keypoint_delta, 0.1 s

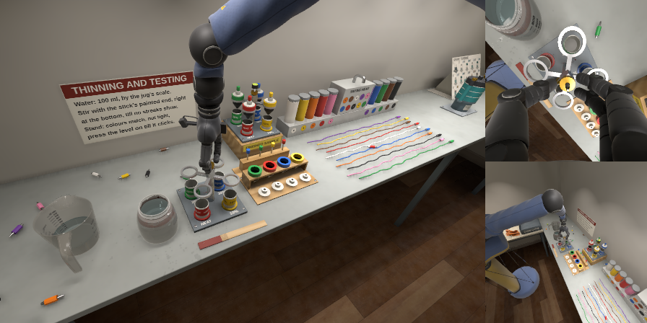R -72 502 599, -1 100 1, 12 -1 99, 32, tips 0 -28 176, 15 27 178, -15 26 178. Base. Camera 695, 4 63 77, 100 -7 0

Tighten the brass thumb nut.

R500500500499500496501500505t500500500i500500500m500500500 B500500500
